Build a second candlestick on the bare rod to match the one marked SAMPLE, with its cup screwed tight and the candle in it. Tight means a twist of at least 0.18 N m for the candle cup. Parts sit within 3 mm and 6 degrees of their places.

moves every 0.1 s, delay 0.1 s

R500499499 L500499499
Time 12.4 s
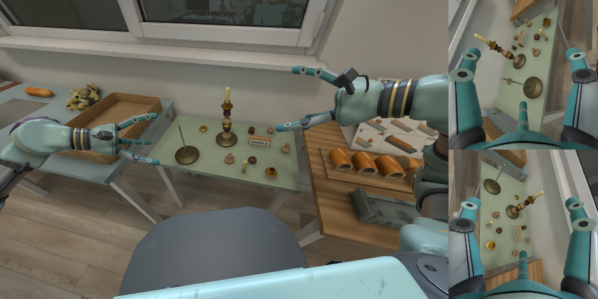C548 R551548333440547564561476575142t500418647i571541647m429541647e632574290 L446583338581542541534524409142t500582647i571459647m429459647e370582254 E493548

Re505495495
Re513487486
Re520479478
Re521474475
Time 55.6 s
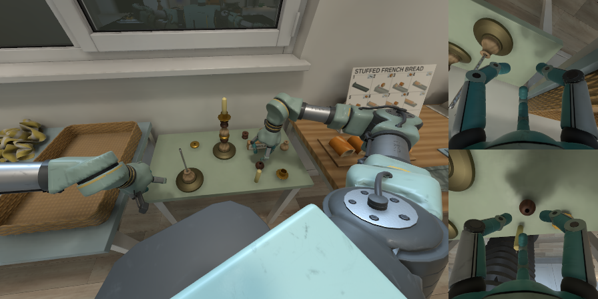C548 R545622358492600497582505442050t500469647i534520647m476514646e612561327 L441614318498590544447536424050t500533647i529483647m471484647e384535262 E471548

R449468488500510499500
R445471487500511499500e458500531
R444472486500512500500
R444472485500512500500
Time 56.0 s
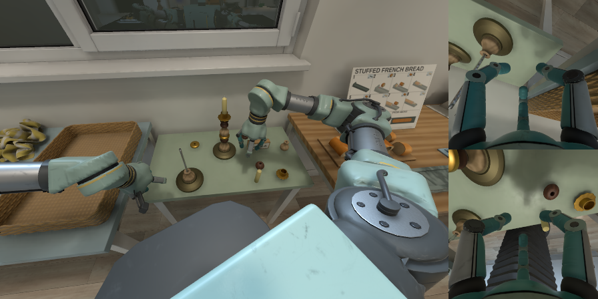C548 R526611354492600498573504432050t500468647i534520647m476514646e598561337 L441614318498590544447536423050t500533647i529483647m471484647e384535262 E471548

R445471484500512500500 L500498498
R445470483500512500500
R445470483500512500500
R445470483500512500500
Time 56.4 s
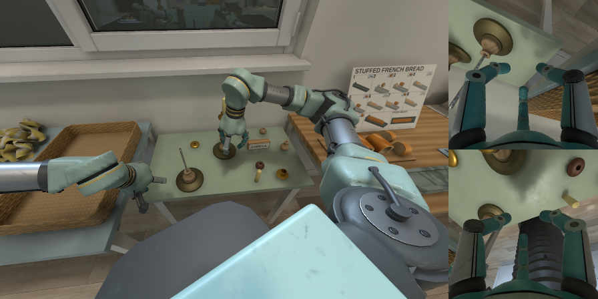C548 R506601349492600499562504421050t500468647i534520647m476514646e579558346 L441613318498590544447536424050t500533647i529483647m471484647e384534262 E471548

R445470483500512500500
R446470483500511501500
R448472484500510501500
R451476486500510501500
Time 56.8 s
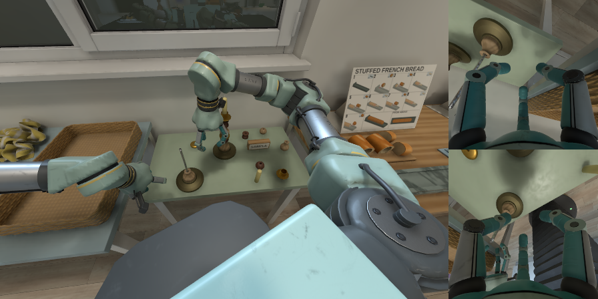C548 R486590343492600500550504413050t500468647i534520647m476514646e557553351 L442613318498590544447536424050t500533647i529483647m471484647e384534262 E471548

R457484489500509500500
R465491492500508500500
R475498495500505500500
R484502497500504501500
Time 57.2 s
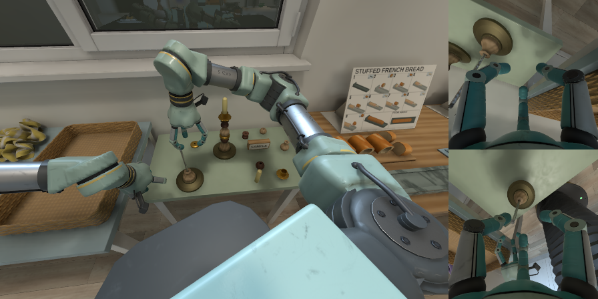C548 R472587340492600501540504409050t500468647i534520647m476514646e543550351 L442613318498590544447537424050t500533647i529483647m471484647e385534262 E471548

R492502499
hold
R500499499
hold
hold
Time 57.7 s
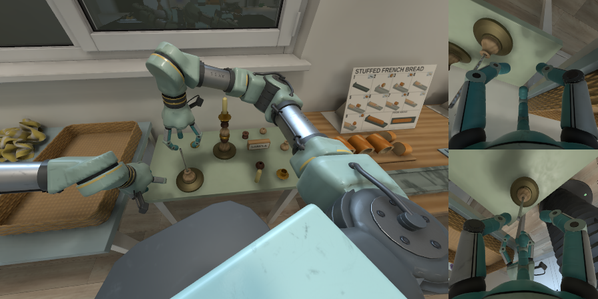C548 R470587340491600501539504408050t500468647i534520647m476514646e541551351 L442613318498590544447537424050t500533647i529483647m471484647e385534262 E471548

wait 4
R501499499
hold
hold
R510501498500503500500t500491500m489506500e505508500
R521504497500507500500e516510501
R536510501500511500500t500493500m491505500
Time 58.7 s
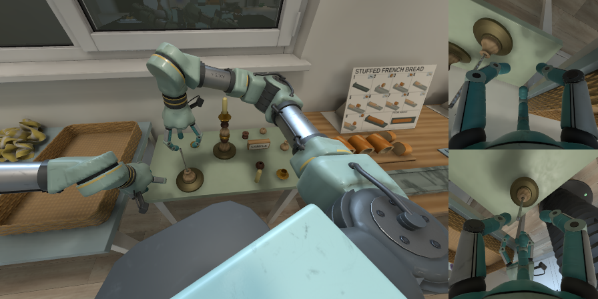C548 R472588340491600501537504407056t500464647i534520647m472516647e543553351 L442614318498590544447537424050t500533647i529483647m471484647e385535262 E471548

R547516506500513500500e548509501
R555520511500514499500e557511498 L501498499500500501500
R557523513500515499500e559515494
R558524513500515499500
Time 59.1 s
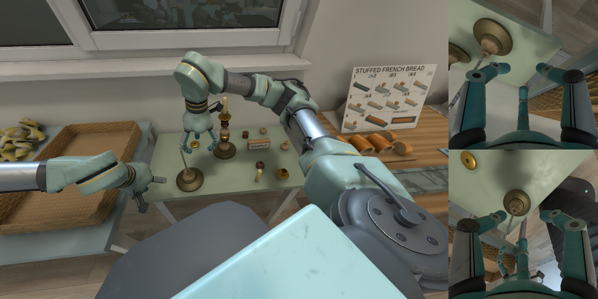C548 R489594343492600503521504402064t500460647i534520647m466520647e562556350 L441613318498590544447536423050t500533647i529483647m471484647e385533262 E471548

R558526511500515500500
R558525510500516500500
R558526509500516500500
R558526508500516499500
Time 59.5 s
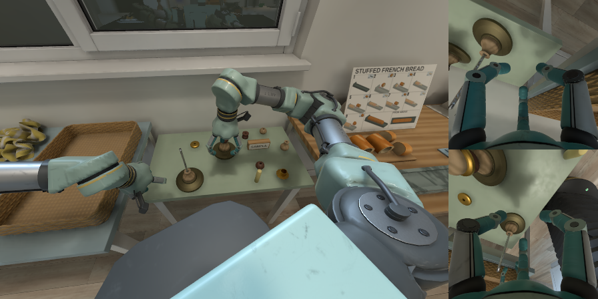C548 R510604347492600504501504400064t500460647i534520647m466520647e585563343 L441613318498590544447536424050t500533647i529483647m471484647e385534263 E471548

R557527508500516499500
R556527508500515500500 L500499499
R556528508501515500500
R555529508501514500500
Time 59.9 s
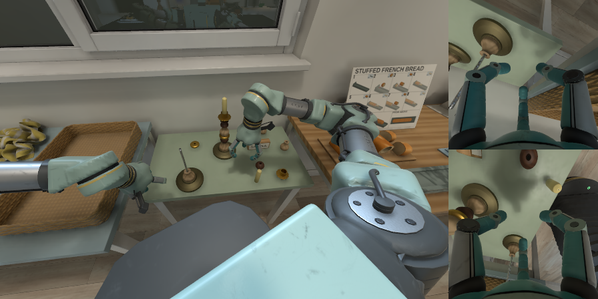C548 R531614351493600505482504402064t500460647i534520647m465520647e605565332 L441613318498590544447536424050t500533647i529483647m471484647e384534263 E471548

R552530508501513500500
R543530507500512500500
R533527505500511500500
R520522503500508500500
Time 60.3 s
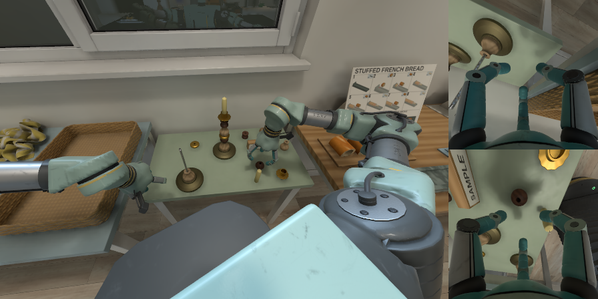C548 R548626354494600506466504406064t500460647i534520647m465520647e617563321 L441613318498590544447536424050t500533647i529483647m471484647e384534263 E471548

R510516501501506500500
R503509500
R501503499
hold
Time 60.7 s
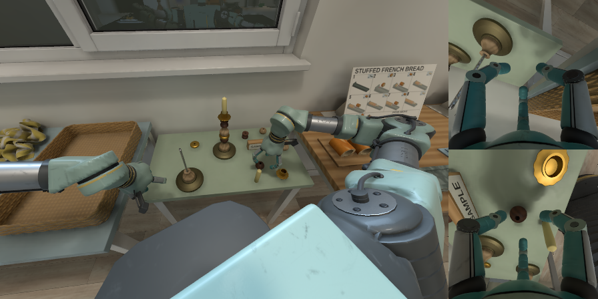C548 R553632355495600507459505409064t500460647i534520647m465520647e618563320 L441613318498590544447536423050t500533647i529483647m471484647e384534263 E471548

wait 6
R499498499
hold
hold
hold
R499504498
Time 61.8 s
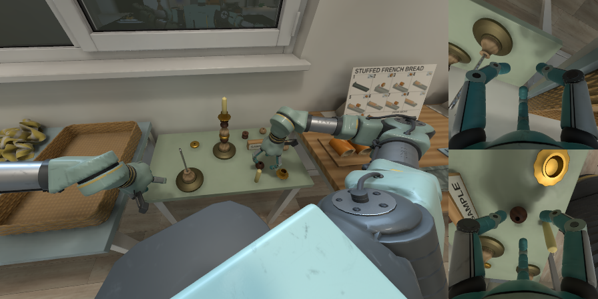C548 R552632355495600508459505409064t500460647i534520647m465520647e618563320 L441613318498590544447536423050t500533647i529483647m471484647e384534263 E471548

R498511498499501500500
R498519499
R498524500
R499524500
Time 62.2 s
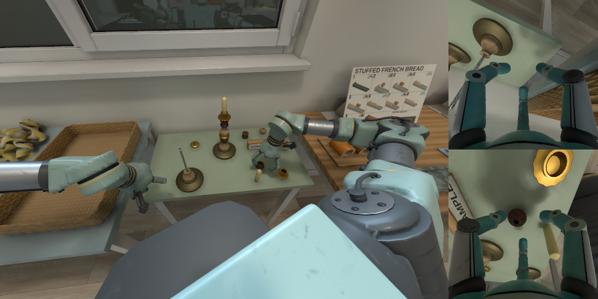C548 R552638355495600506459504409064t500460647i534520647m465520647e617566320 L441613318498590544447536423050t500533647i529483647m471484647e384534263 E471548

R499521499
R500515499
R499510499
R500505499
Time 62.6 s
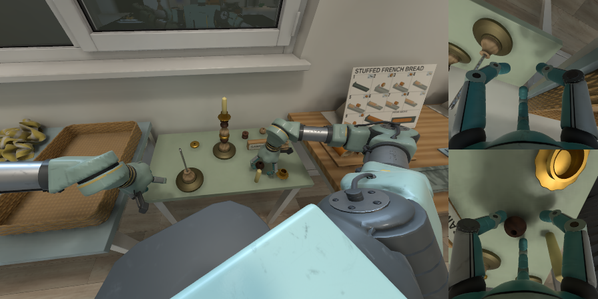C548 R552645355495600507459504409064t500460647i534520647m465520647e616569321 L441613318498590544447536423050t500533647i529483647m471484647e384534263 E471548

hold
R500499499
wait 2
Rt500508500m505497501
hold
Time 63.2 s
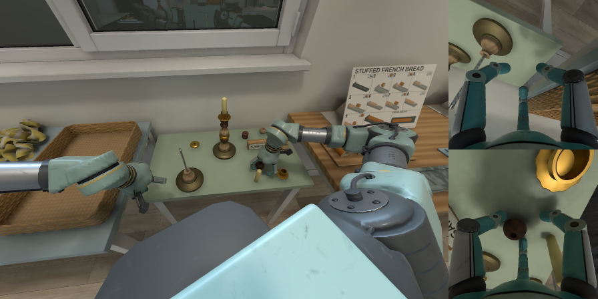C548 R552646355495600507459504409063t500461647i534520647m466520647e616570320 L441613318498590544447536423050t500533647i529483647m471484647e384534263 E471548

Rm505497500
Rm506497500
Rm506497499
Rm506496499
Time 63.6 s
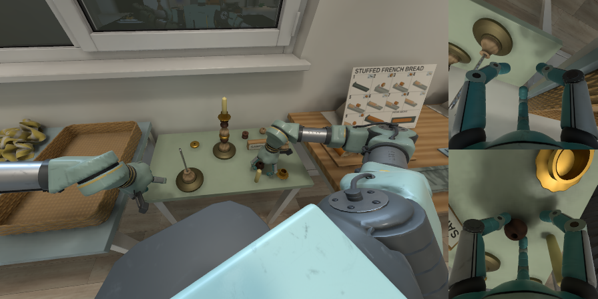C548 R552646355495600507459504409054t500467647i534520647m472517647e616570320 L441613318498590544447536423050t500533647i529483647m471484647e384534263 E471548

Rm507495499
Rt500502499m506494498
Rt500504499m506494498
Rt500506498m506493497
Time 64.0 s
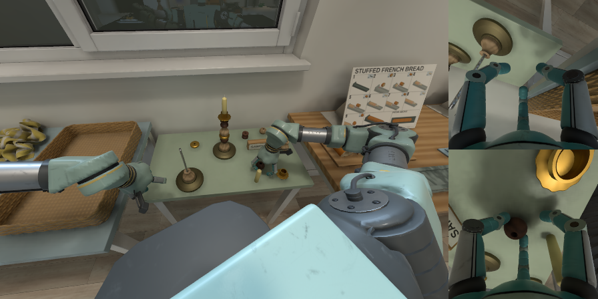C548 R552646355495600507459504409053t500466647i534520647m475515647e616570321 L441613318498590544447536423050t500533647i529483647m471484647e384534263 E471548

Rt500508498m505492497
hold
hold
R499490499500499500500
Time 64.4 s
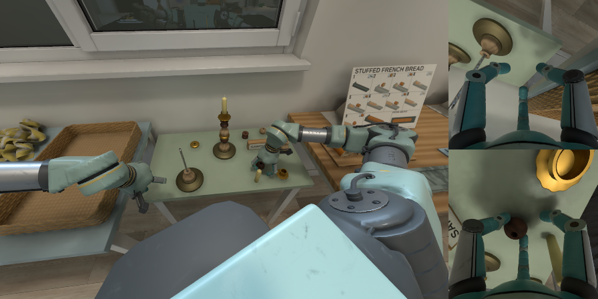C548 R552646355495600507459504409052t500467647i534520647m476515647e616570320 L441613318498590544447536423050t500533647i529483647m471484647e384534263 E471548

R498479498500498499500
R493463498500496500500
R487452497500494500500
R475446496500492500500
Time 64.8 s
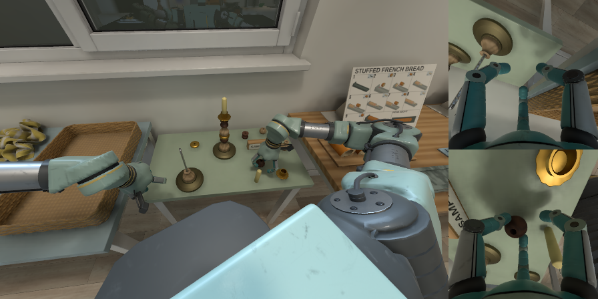C548 R550635355495600506463504407051t500468647i534520647m476514646e616566321 L441613318498590544447536423050t500533647i529483647m471484647e384534263 E471548

R465447494500490499500
R454453492500488499500
R448459492500487500500
R444463490500486500500
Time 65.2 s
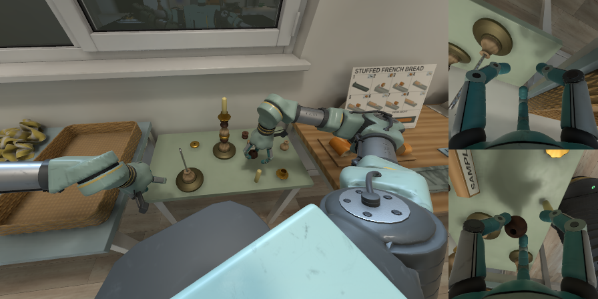C548 R535618353494600506476504403051t500468647i534520647m476514646e605566331 L441613318497590544447536423050t500533647i529483647m471484647e384534263 E471548

R443465489500486500500
R442466486500485500500
R442466485500484500500
R442467485500484500500
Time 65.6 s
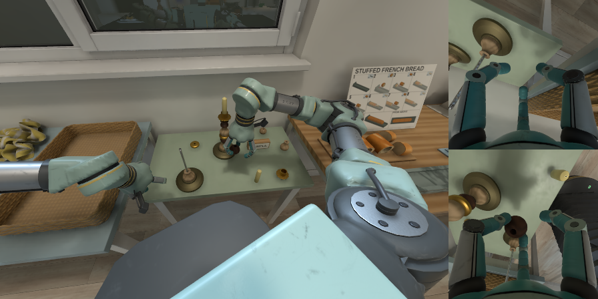C548 R514605348493600505495504400051t500468647i534520647m476514646e586564343 L441613318497590544447536423050t500533647i529483647m471484647e385534263 E471548

R443467485500484500500
R442468485500485500500
R443468485500486501500
R444470486500487501500
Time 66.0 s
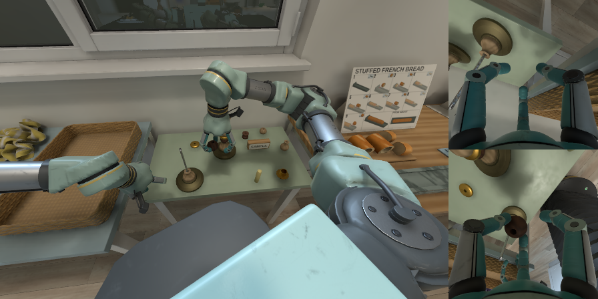C548 R493594343493600503514504401051t500468647i534520647m476514646e563556350 L441613318498590544447536423050t500533647i529483647m471484647e385534263 E471548

R447473488500487501500
R453480490501488501500
R461488493501490501500
R472496496500492501500
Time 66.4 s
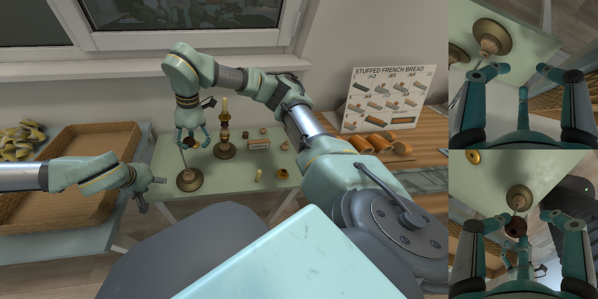C548 R475587340492600502529505404051t500468647i534520647m476514646e545549351 L442613318498590544447536423050t500533647i529483647m471484647e385534263 E471548

R482501499500495500500
R491503499500497500500
hold
R500499499
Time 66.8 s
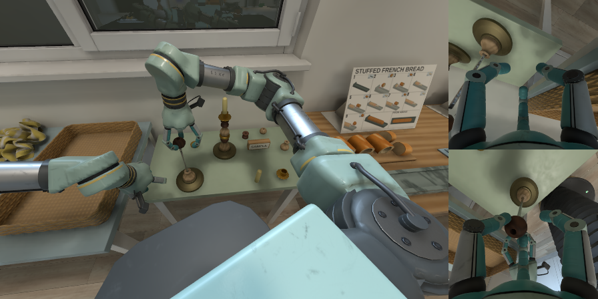C548 R470587340492600502534504406051t500468647i534520647m476514646e541549351 L442613318498590544447536424050t500533647i529483647m471484647e385534263 E471548

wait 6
R501499499
hold
hold
R500501498502500500500
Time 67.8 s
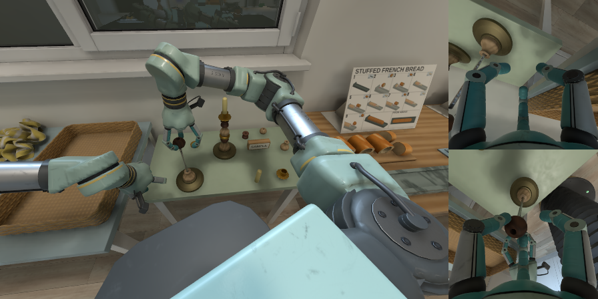C548 R470587340492600502534505406051t500468647i534520647m476514646e541549351 L442613318498590544447536424050t500533647i529483647m471484647e385534263 E471548

R500503497504500500500
R500505497505500500500
R500505497
R500506498
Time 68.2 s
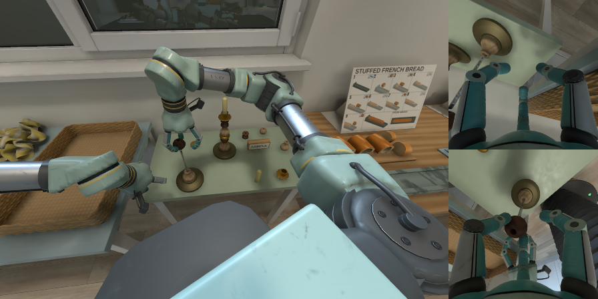C548 R470589339492599507534509406051t500468647i534520647m476514646e541550351 L442613318498590544447536424050t500533647i529483647m471484647e385534263 E471548

R500505499
hold
R501501499t500501500m500500501
hold
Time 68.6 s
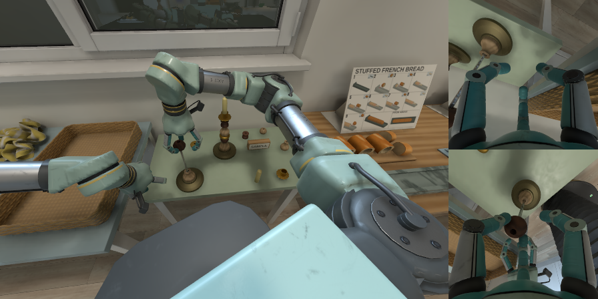C548 R470591339492599507534509406051t500468647i534520647m475514647e541551350 L442613318498590544447536423050t500533647i529483647m471484647e385534263 E471548

hold
Rt500499500
Rm500500499
hold
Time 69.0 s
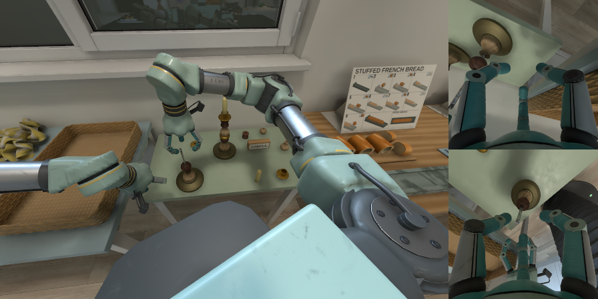C548 R470591339492599507534509406051t500468647i534520647m475514647e541551351 L442613318498590544447536424050t500533647i529483647m471484647e385534263 E471548

hold
R500506499
R500513499
R500520499501500501500
R501521499501500503500
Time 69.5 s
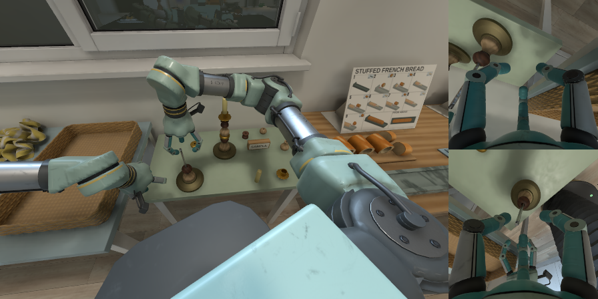C548 R470594339492599507534509406051t500468647i534520647m476514646e541554351 L442613318498590544447536424050t500533647i529483647m471484647e385534263 E471548

R502516498502500509500
R502509498503500516500e526533498
R503505499504500521500e532539495
R504505499504500522500
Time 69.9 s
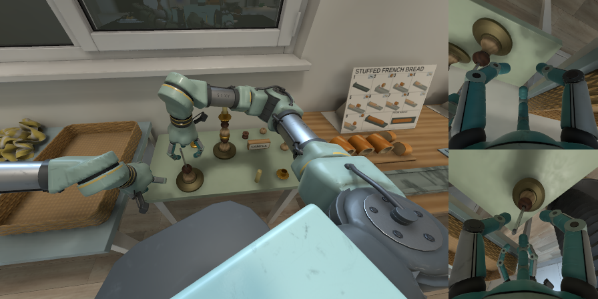C548 R470600339479597509532516407051t500468647i534520647m476514646e549565350 L442613318498590544447536424050t500533647i529483647m471484647e385534263 E471548

R503513499503500518500
R502523499502500512500
R500535499502500507500
R500542499501500503500
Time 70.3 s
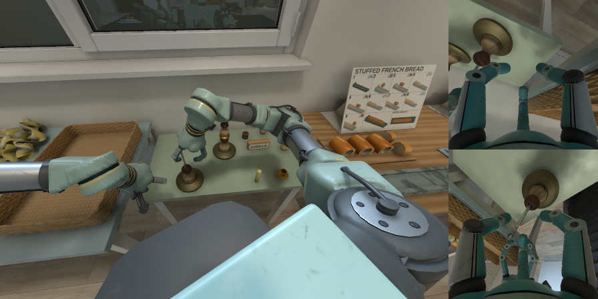C548 R470606339459590513528526407051t500468647i534520647m476514646e558578346 L441613318498590544447536424050t500533647i529483647m471484647e385534263 E471548

R500542498
R500536499
R501528499
R501521499
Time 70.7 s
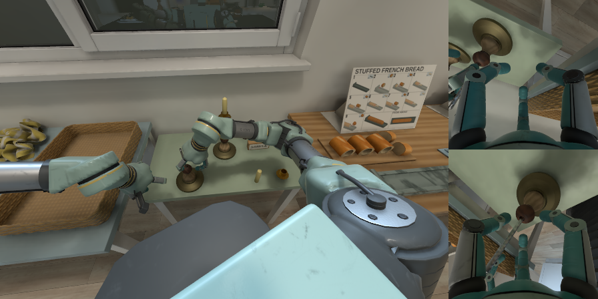C548 R470621339458590513527526408051t500468647i534520647m476514646e561587342 L441613318498590544447536423050t500533647i529483647m471484647e385534263 E471548

R500514499
R500509499
R500506499
R500505499
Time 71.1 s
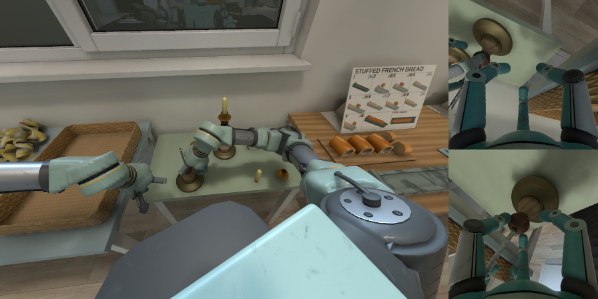C548 R470626339458590513527526408051t500468647i534520647m476514646e562590341 L441613318498590544447536423050t500533647i529483647m471484647e385534263 E471548

hold
Rt500501500
Rm501499501
Rt500502500
Rt500503500
hold
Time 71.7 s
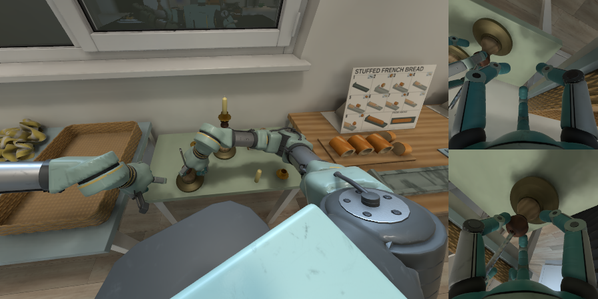C548 R470628339458590513527527408052t500467647i534520647m475515647e562591340 L441613318498590544447536424050t500533647i529483647m471484647e385534263 E471548

Rt500501500m501500500
Rt500499500m499500500
Rt500497500i502501500m498501499
Rt500496500i504502500m497502499
Rt500495500i505503500m496502500
Rt500490500i508505500m487507500
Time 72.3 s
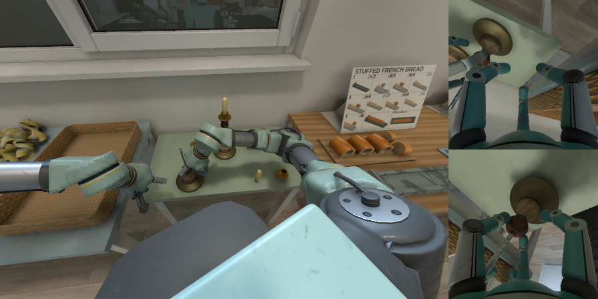C548 R470628339458590513527526408057t500465647i536521647m473516647e562591340 L441613318498590544447536423050t500533647i529483647m471484647e385534263 E471548

Ri505503500
Ri501501500
Ri498499500
Rm499501500
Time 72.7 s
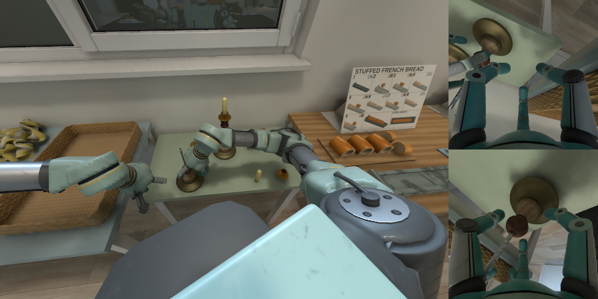C548 R470628339458590513527526408075t500456647i541524647m461522647e562591340 L441613318498590544447536424050t500533647i529483647m471484647e385534263 E471548

Ri498499500
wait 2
R502498499
R508492498499501499500
R515486497498503499500
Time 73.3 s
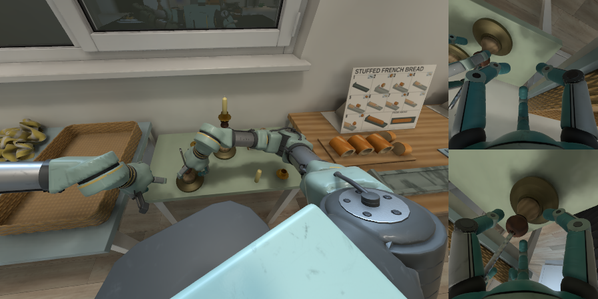C548 R471627339458590513527526407074t500455647i539523647m461523647e563590341 L441613318498590544447536423050t500533647i529483647m471484647e385534263 E471548

R522480501497505498500
R526480506496508497500
R522485518494510495500
R513493529493512494500
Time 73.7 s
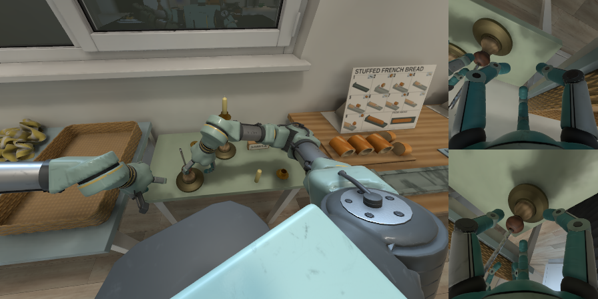C548 R479621342462592512520521404074t500455647i539523647m461523647e568585342 L441613318498590544447536424050t500533647i529483647m471484647e385534263 E471548

R500502543491515492500
R488509551491519491500
R475513553490521490500
R466515550491521490500e441485509
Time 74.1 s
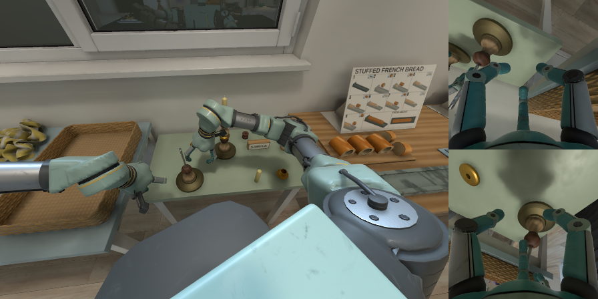C548 R476624359475596508499508400074t500455647i539523647m461523647e559581345 L441613318497590544447536423050t500533647i529483647m471484647e385534263 E471548

R466513548493520490500e438479508
R471511548495520490500e440475504
R483507549496519491500
R492504548497518492500
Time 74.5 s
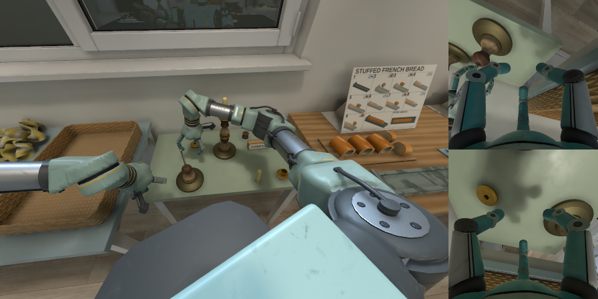C548 R466628377489599503475500403074t500455647i539523647m461523647e538573347 L442613318498590544447536423050t500533647i529483647m471484647e385534263 E471548

R500505543497516492500
R502507536498514493500
R503509524499511494500
R502510513500508496500
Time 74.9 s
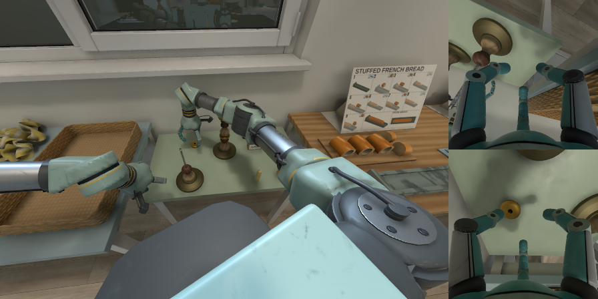C548 R467631391498600499458499409074t500455647i539523647m461523647e521568344 L442613318498590544447536423050t500533647i529483647m471484647e385534263 E471548

R502507505501505497500
hold
hold
hold
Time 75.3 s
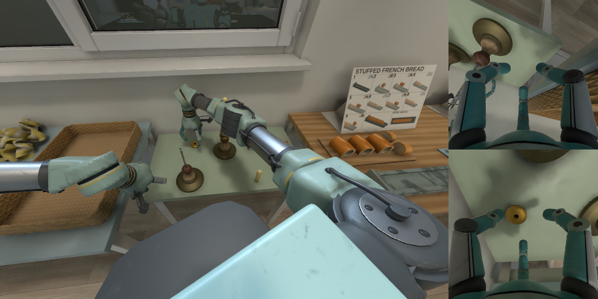C548 R467633393500600500454500411074t500455647i539523647m461523647e516567342 L442613317498590544447536424050t500533647i529483647m471484647e385534263 E471548

hold
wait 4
R502498496
hold
hold
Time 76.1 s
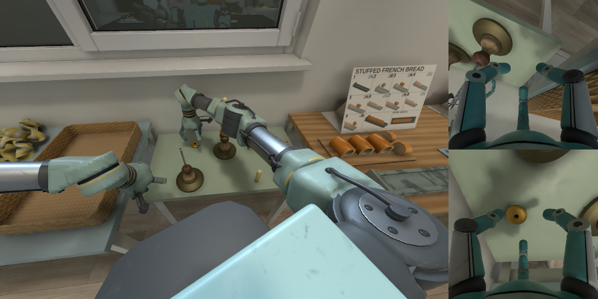C548 R467633392500600500454500411074t500455647i539523647m461523647e517568342 L442613318498590544447536424050t500533647i529483647m471484647e385534263 E471548

hold
R502504498
R502510498
R502519498499500501500
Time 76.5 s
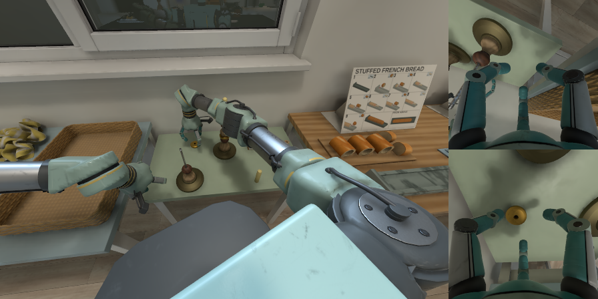C548 R467635392500600500454500411074t500455647i539523647m461523647e517568342 L442613318498590544447536424050t500533647i529483647m471484647e385534263 E471548

R502523498
R502524498
R502521497
R501516497
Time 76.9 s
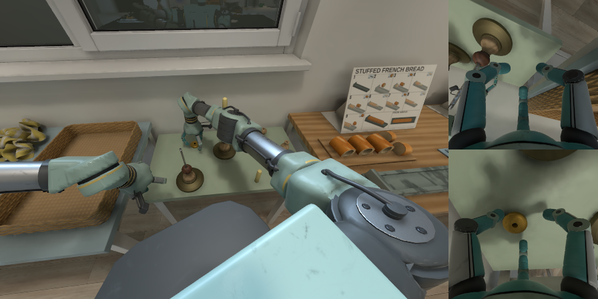C548 R467644393500600499454499411074t500455647i539523647m461523647e511572339 L442613318498590544447536423050t500533647i529483647m471484647e385534263 E471548

R502512496e473499485
Re479498488
R503501496
hold
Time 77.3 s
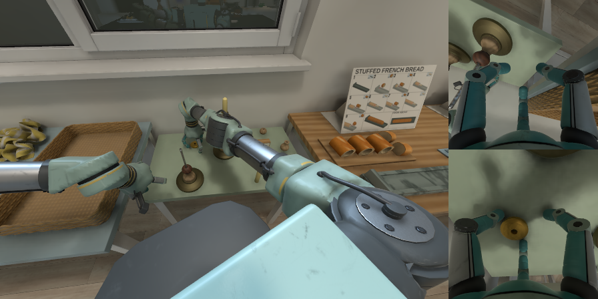C548 R467648393500600499454499411074t500455647i539523647m461523647e505571335 L442613318498590544447536424050t500533647i529483647m471484647e385534263 E471548

hold
hold
Rt500506500i493495500m507496500
Ri490494500m510494500
hold
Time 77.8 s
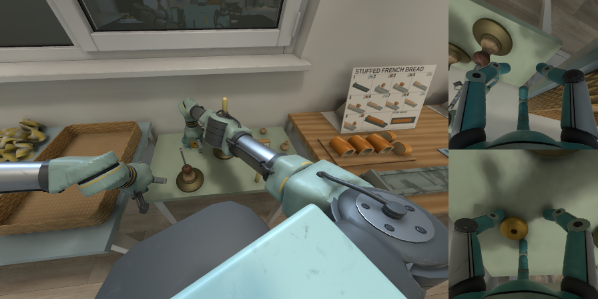C548 R467648393499600499454499411070t500457647i537522647m463522647e504571335 L442613318498590544447536424050t500533647i529483647m471484647e385534263 E471548

Rt500506500i495497500m505497500
Rt500505499i495497499m505497499
Rt500514496i485492495m515491494
R503499496t500521493i476486490m525485489
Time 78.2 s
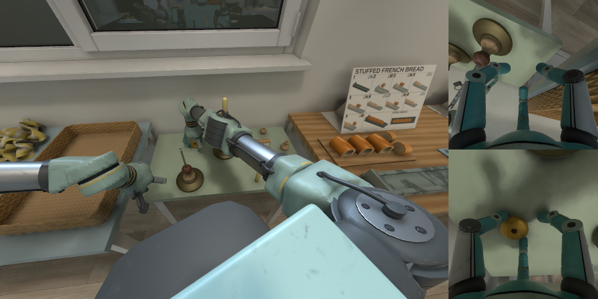C548 R467648393499600500454499411056t500462647i529517646m469519647e504571335 L442613318498590544447536424050t500533647i529483647m471484647e385534263 E471548

Rt500522493i478487489m526483488
Rt500520494i488493494m519481491
Rt500515496i498500500m510482495
Rt500511497i503503502m504484497
